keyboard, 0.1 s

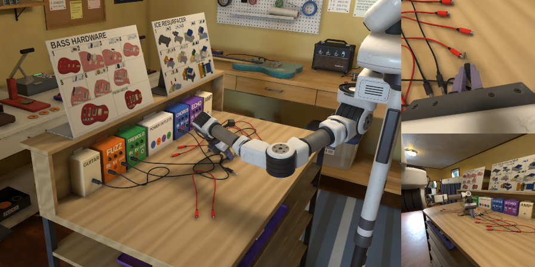R 141 734 1499, 51 78 36, 58 0 -81, 12. Base. Camera 1600, 1 39 92, 100 -3 0

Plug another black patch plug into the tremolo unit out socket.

> r8 x12
